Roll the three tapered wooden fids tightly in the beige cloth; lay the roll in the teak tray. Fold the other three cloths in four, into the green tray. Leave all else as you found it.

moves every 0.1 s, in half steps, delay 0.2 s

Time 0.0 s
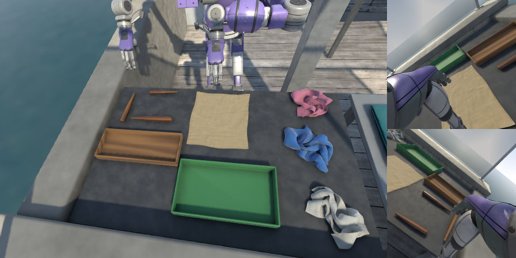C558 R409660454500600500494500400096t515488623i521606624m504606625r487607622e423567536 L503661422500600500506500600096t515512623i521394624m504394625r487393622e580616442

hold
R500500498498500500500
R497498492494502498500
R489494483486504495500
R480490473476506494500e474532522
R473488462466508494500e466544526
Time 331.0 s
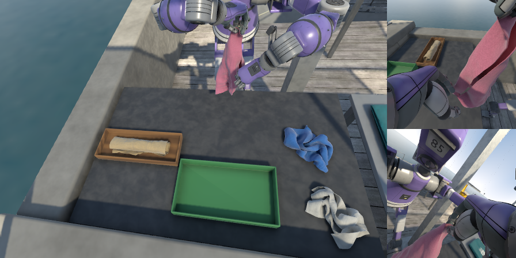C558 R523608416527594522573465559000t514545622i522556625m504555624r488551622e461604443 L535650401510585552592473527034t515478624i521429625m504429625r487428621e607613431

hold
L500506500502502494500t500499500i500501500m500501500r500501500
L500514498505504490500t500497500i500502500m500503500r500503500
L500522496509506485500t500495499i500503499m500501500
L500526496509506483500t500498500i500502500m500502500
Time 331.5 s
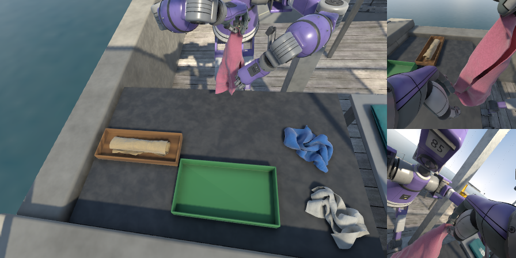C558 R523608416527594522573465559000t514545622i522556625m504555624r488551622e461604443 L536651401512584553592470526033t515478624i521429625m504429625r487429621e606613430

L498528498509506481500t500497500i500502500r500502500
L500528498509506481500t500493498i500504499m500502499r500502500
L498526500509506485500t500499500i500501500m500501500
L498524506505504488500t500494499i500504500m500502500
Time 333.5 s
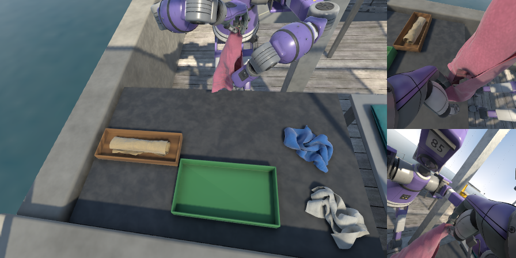C558 R523608416527594522573465559000t514545622i522556625m504555624r488551622e461604443 L535660411532574560585450516024t515472624i521434625m504433625r487433621e599615429

hold
hold
hold
hold
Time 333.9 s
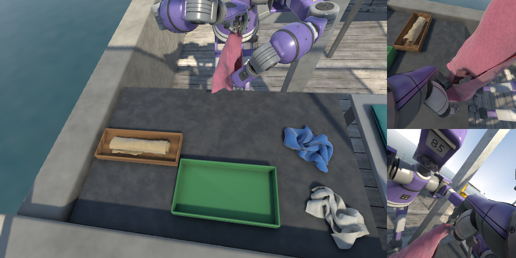C558 R523608416527594522573465559000t514545622i522556625m504555624r488551622e461604443 L535660411532574560585450516024t515472624i521434625m504433625r487433621e599615429

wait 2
Lt500499500i500501500r500501500
L498500500t500496499i500502500r500506500
L496500500t501489497i500506498m500502499
L496500498t500496500i500504500m500504500r500503500
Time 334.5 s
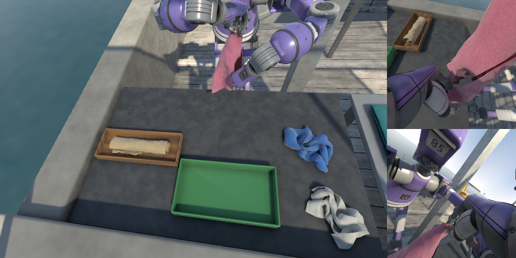C558 R523608416527594522573465559000t514545622i522556625m504555624r488551622e461604443 L535660411532574560585450516024t515472624i521434625m504433625r487433621e599615429

L496500498i500504501r500502500
L496502500t499501502i500501501m500503501r500504500
L494502500t500498500i500504500m500504500
L494502500t500496500i500506500m500505500r500505500
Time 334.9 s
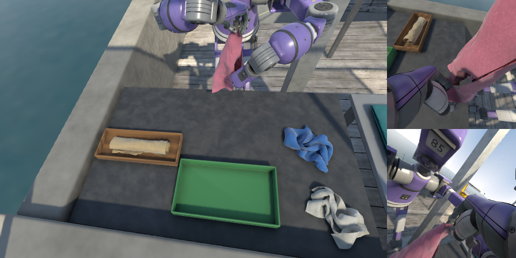C558 R523608416527594522573465559000t514545622i522556625m504555624r488551622e461604443 L535660411532574560585450516014t515467624i521439626m504437625r487438621e598615429

L496500500t500495500m500505500r500505500
L496500500i500506500m500505500r500505500
Lt500496500i500507499m500505500r500505500
Lt500495500i500506499m500505500r500505500
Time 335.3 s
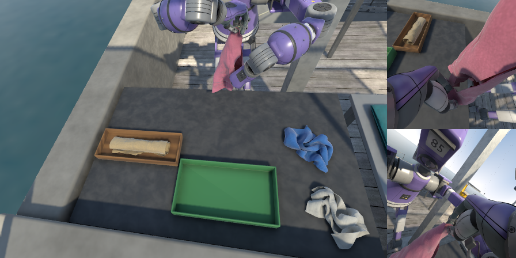C558 R523608416527594522573465559000t514545622i522556625m504555624r488551622e461604443 L534661411532573560585450516005t515463624i521444626m504442625r487445622e597615429

Lt500495500i500506499m500505500r500505500
L500500500t500493499m500505500r500505500
Lt500492499i500506498m500505500
Lt500493498i499505498m500501499
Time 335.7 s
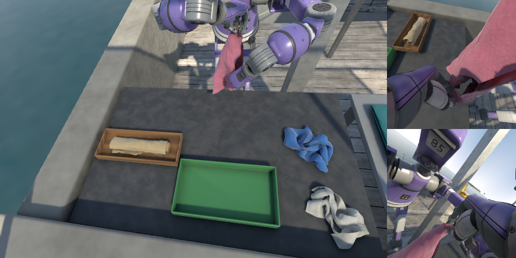C558 R523608416527594522573465559000t514545622i522556625m504555624r488551622e461604443 L533661411532574560585450516000t515461625i521447626m504447626r487450622e597615429

Lt501484494i498510496m500504497
Lt503476490i498514494m501506496
Lt504472488i498517493m501508496
hold
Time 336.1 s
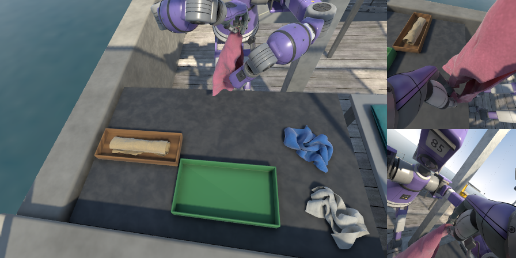C558 R523608416527594522573465559000t514545622i522556625m504555624r488551622e461604443 L533661411532574560585450516000t514460625i521449626m504449625r487453622e597615429

hold
Lt504475489
hold
hold
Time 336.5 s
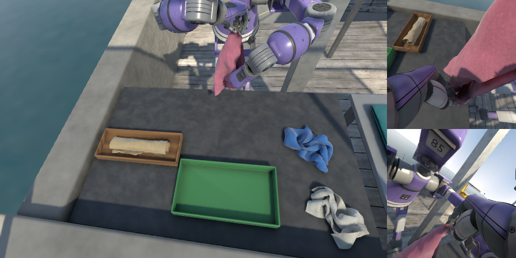C558 R523608416527594522573465559000t514545622i522556625m504555624r488551622e461604443 L533661411532574560585450516000t513458625i522450626m504449625r487453622e597615429

hold
hold
hold
hold
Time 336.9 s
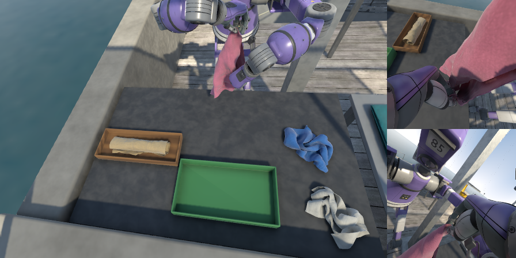C558 R523608416527594522573465559000t514545622i522556625m504555624r488551622e461604443 L533661411532574560585450516000t513458625i522450626m504449625r487453622e597615429

hold
hold
hold
hold
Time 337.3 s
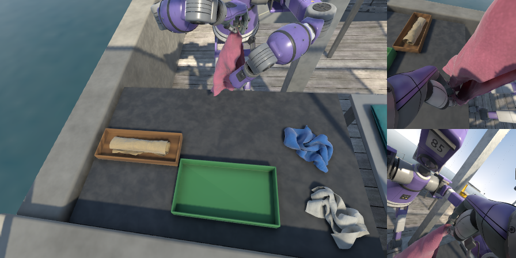C558 R523608416527594522573465559000t514545622i522556625m504555624r488551622e461604443 L533661411532574560585450516000t513458625i522450626m504449625r487453622e597615429

hold
hold
hold
hold
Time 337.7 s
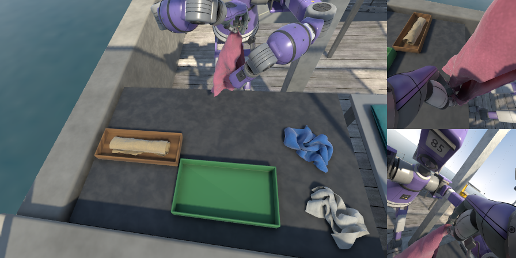C558 R523608416527594522573465559000t514545622i522556625m504555624r488551622e461604443 L533661411532574560585450516000t513458625i522450626m504449625r487453622e597615429

hold
hold
hold
R496502500500508502500 L508500497500496504500
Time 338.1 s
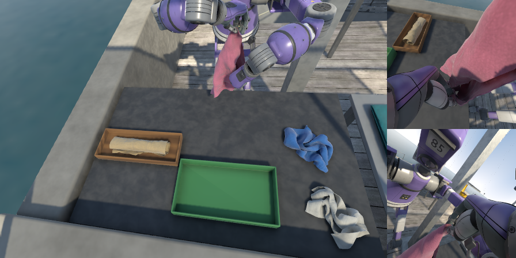C558 R523608416527594522573465559000t514545622i522556625m504555624r488551622e461604443 L533661411532574560585450516000t513458625i522450626m504449625r487453622e597615429

R494504500500518500500 L516498495498492506500
R490506499500528500500 L525496494497488510500
R488506499500532500500 L529494492497486512500
R488506499498534500500 L531494490495484514500
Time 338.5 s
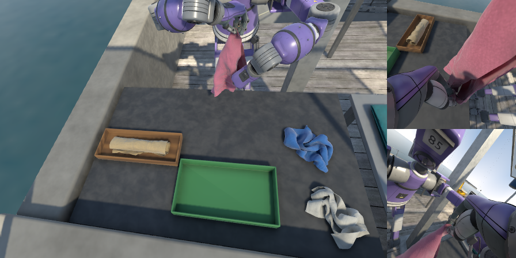C558 R523609416528594520576466555000t514545622i522556625m504555624r488551622e458604444 L535661410529575560586452518000t513458625i522450626m504449625r487453622e600616429

R490508497498534498500 L531494490493484512500
R488508497500534498500e456520525 L529494490495484510500
R486508495502534500500 L527492490495484510500
R488508495500534500500 L525490490493484510500
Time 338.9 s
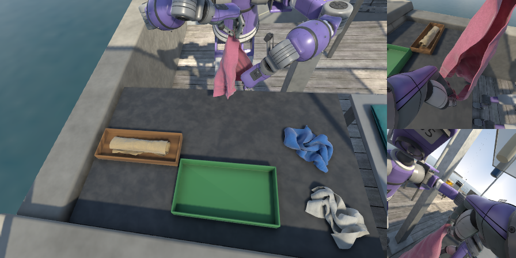C558 R520611415532594511588466532000t515545622i522556625m504555624r488551622e447606450 L541659408514579559587462531000t513458625i522450625m504449625r487453622e612617432

R488506495500536500500 L523490492491484509500
R488508495500536500500 L521490491489482509500e543492521
R488508493500534500500 L521488489489482507500
R489510491500534502500 L523486490489482507500
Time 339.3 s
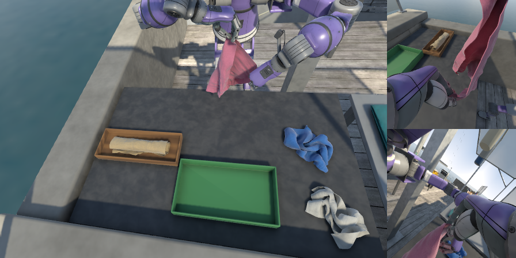C558 R518612414534594503594466508000t515545622i522556625m504554624r488551622e439609456 L546657406501583556585470543000t513458625i522450625m504449625r487453622e621617435

R487510489502534502500 L521486489489482507500
R489508487502534502500 L521484489489480507500
R489510485500534502500e478490531 L521482487487480507500
R487510485500534502500 L519480489487480507500
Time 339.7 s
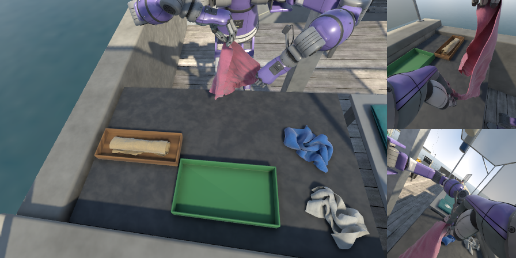C558 R515614412533594495593467484000t515545622i522556625m504554624r488551622e433609463 L550655403489587549580478557000t513458625i522450625m504449625r487453622e630616440

R487510485500534502500 L517480489487480507500
R489510485500534502500 L515480489488480505500
R487510483500536502500 L513480489486480505500
R487510485500536502500 L511478491486480503500
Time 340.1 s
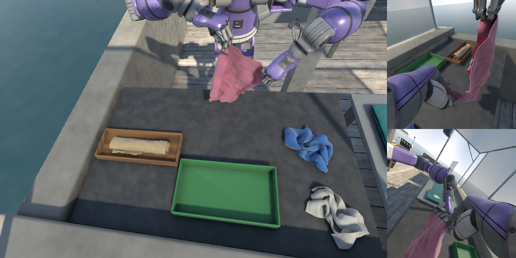C558 R512617408529595488586469461000t515545622i522556625m504554624r488551622e429607469 L553651400478590538571488570000t513458625i522450625m504449625r487453622e637615445

R487510485502534502500 L509480491488478503500
R489510485502534502500 L505480490488478503500e517484519
R489512485500534502500 L503480492488480501500e511480515
R487510487500536502500 L501480492486480499500
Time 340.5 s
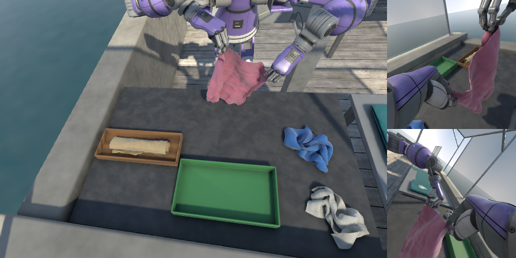C558 R509619404523596482574470439000t515545622i522556625m504554624r488551622e427606472 L555646397470592525559497581000t513458625i522450625m504449625r487453622e642613450

R487512487502534502500e499484508 L501482492488480499500
R487510487502534500500 L499478492488478499500
R487510487502534500500 L499478492488478499500
R487512485500536500500 L496478494486480497500
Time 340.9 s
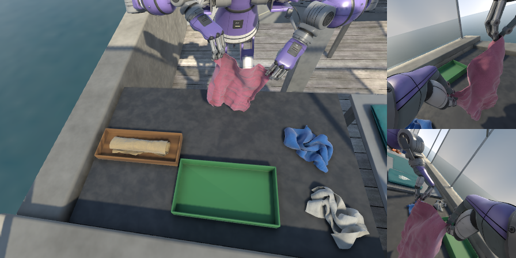C558 R507622401517596477556472422000t516545622i522556625m504554624r488551622e427603474 L555642395468594511546505589000t513458625i522450625m504449625r487453622e644610453

R487512485500536502500 L494478494486478495500
R487512485502534502500 L495478492488478495500
R487512485502534500500 L493478491488478495500
R487512485500534500500 L492478493488478493500
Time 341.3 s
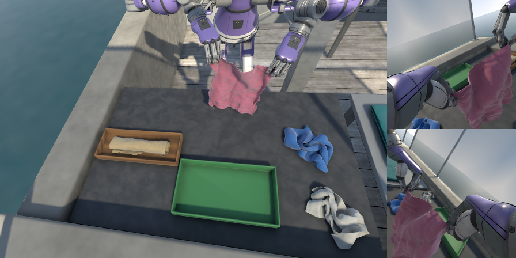C558 R503624398510596474534473410000t516545622i522556625m504554624r488551622e428601473 L554637393469595497531513594000t513458625i522450625m504450625r487453622e643606453

R487512487500536500500 L490476493488478493500
R485512487502536500500e519482483 L488476493488478493500
R487512485502532500500 L486478495489478491500
R489508489500524500500 L490482495490482493500
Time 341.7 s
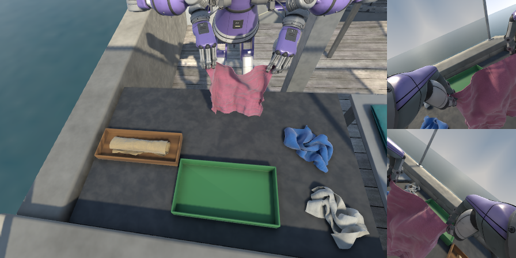C558 R500627395503596474510473404000t516545622i522556625m504554624r488551622e430599470 L553632391475595484516521596000t513458625i522450626m504450625r487453622e640602451

R492506493500518502500 L492486497494488496500e480478493
R496504498 L496494498496494498500
L498498500
hold
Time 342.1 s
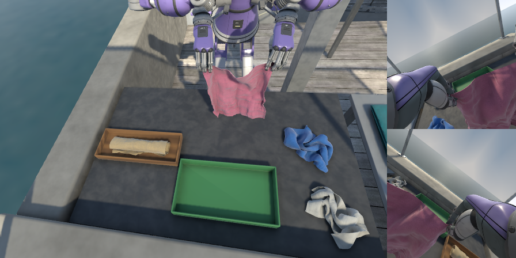C558 R498628393499597474495474404000t516545622i522556625m504554624r488551622e434597467 L551629390481595476507525596000t513458625i522450626m504450625r487453622e634597448

hold
hold
hold
hold
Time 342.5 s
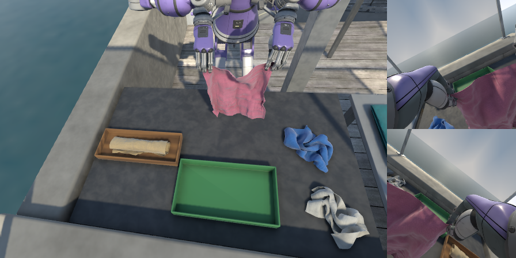C558 R498628393498597474494474404000t516545622i522556625m504554624r488551622e434597467 L551629390481595475506526596000t513458625i522450626m504450625r487453622e634597448

hold
hold
hold
hold
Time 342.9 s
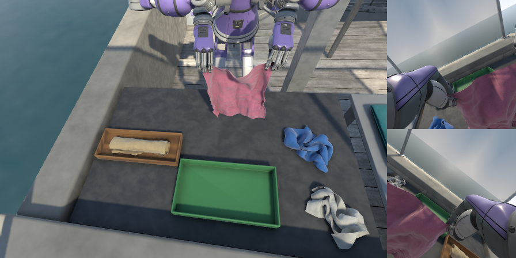C558 R498628393498597474494474404000t516545622i522556625m504554624r488551622e434597467 L551629390481595475506526596000t513458625i522450626m504450625r487453622e634597448

hold
R499504512504500496500 L503504512504500498500
R498508524509500493500 L504508524508500497500
R495512536511500493500 L505512536512500495500
R495518544515498493500 L507518545514498495500
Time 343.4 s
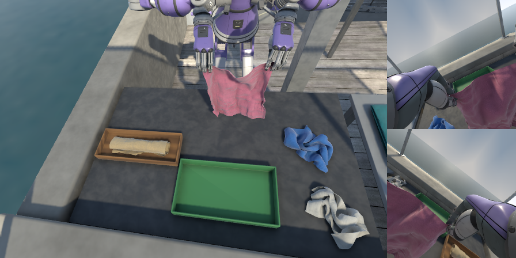C558 R498629394499597475494475403000t516545622i522556625m504554624r488551622e433597467 L551629391482595476506525597000t513458625i522450626m504450625r487453622e634597448

R499524546517498493500 L505524546516498495500
R501526544517500493500 L503526542516500497500
R501530542518500495500 L503528540518500497500e504498504
R501532538520500499500e495500508 L503532538520500499500e502500502
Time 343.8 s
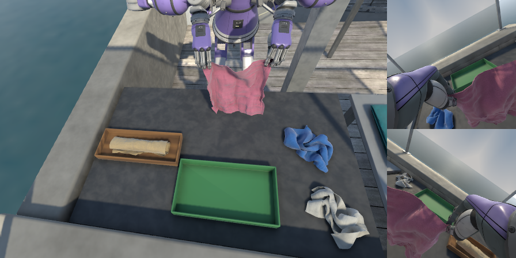C558 R497632403505599484494485401000t516545622i522556625m504554624r488551622e430599471 L552633400485598486506515599000t513458625i522450626m504450625r487453622e635596449

R500536524516500501500 L502536526516500499500e502508498
R502538506512500499500 L501540508512500499500e502514494
R499538482 L499538482e497516490
R497530462 L497528462e493514487
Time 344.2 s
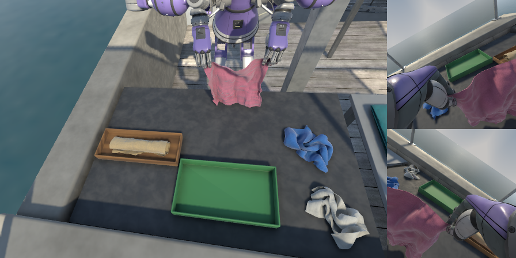C558 R498639411507600497493497400000t516545622i522556625m504554624r488551622e429600472 L553639408486599498506503600000t513458625i522450626m504450625r487453622e636597449

R497526454 L497526452
R497526452 L497526452
R499526454 L497526454
R497524454 L499524454
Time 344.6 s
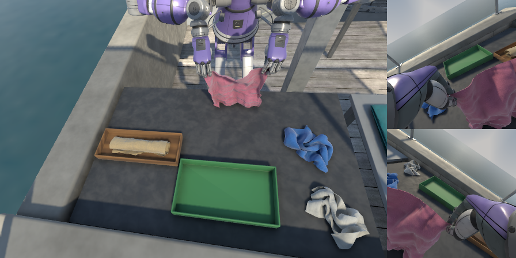C558 R497646405507600500493500400000t516545622i522556625m504554624r488551622e430603469 L553646401487599501506500600000t513458625i522450626m504450625r487453622e634600447

R497524454 L499526452
R497526454 L497526452
R497526454 L497526454
R499528454 L497528456e483510487
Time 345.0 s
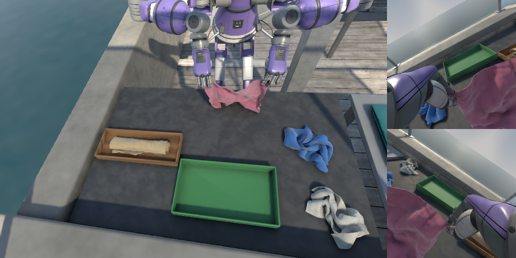C558 R497652395507600500493500400000t516545622i522556625m504554624r488551622e433605464 L552652391487599501507500600000t513458625i522450626m504450625r487453622e631604443

R497528456e515510481 L499528456
R497528458496500502500e517504481 L499528456496500500500
R497530456 L497530458
R499532458496500500500 L497532458496500502500
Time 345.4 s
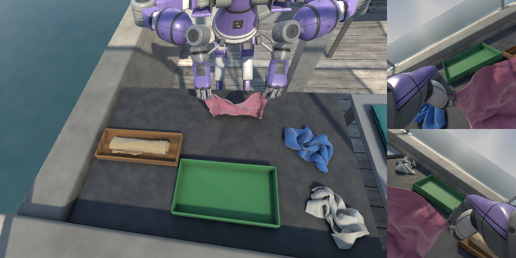C558 R496658385507600500493501400000t516545622i522556625m504554624r488551622e436608459 L552658382487599501507500600000t513458625i522450626m504450625r487453622e628607440

R499534458496500500500 L497534458496500502500
R499532458496500500500 L499532458
R499532460496500500500 L499532460496500500500
R497532460496500500500 L499532460494498500500
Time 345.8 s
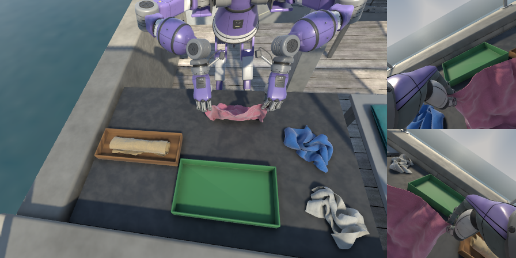C558 R496665376507600497493498400000t516545622i522556625m504554624r488551622e440611455 L551665372486599499507502600000t513458625i522450626m504450625r487453622e624611437

R497534460496500500500 L497534460
R497534460494500500500 L499536460496500500500
R499536462494500500500 L499536462494500502500
R499534464494500502500e521516483 L499534464e479516490
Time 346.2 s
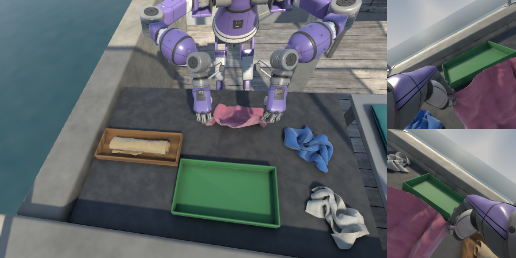C558 R495672367507600495494496400000t516545622i522556625m504554624r488551622e444616451 L550672363486599496506505600000t513458625i522450626m504450625r487453622e619616435

R500526472e517510489 L498526472496500500500
R499518482e515508489 L499516482
R499508490 L499508492
hold
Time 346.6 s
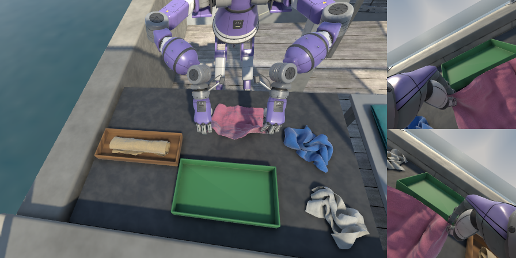C558 R495679359506599492494492400000t516545622i522556625m504554624r488551622e448620448 L550679356486599493506508600000t513458625i522450626m504450625r487453622e615620433

R500500500498500500500
hold
hold
hold
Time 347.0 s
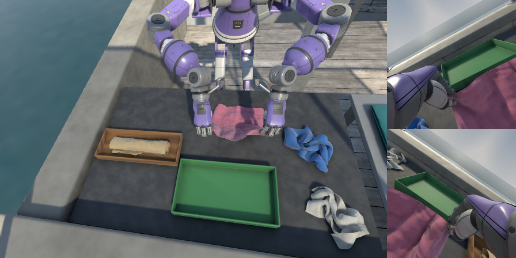C558 R494680358506599491494492401000t516545622i522556625m504554624r488551622e449620447 L550680355486599493506508599000t513458625i522450626m504450625r487453622e614621432

R503502512496500500500 L503502512496500502500
R504504526492500499500 L504506526492500501500
R503508538488502501500 L505510538488500499500
R505512546486500501500 L505512546484500499500
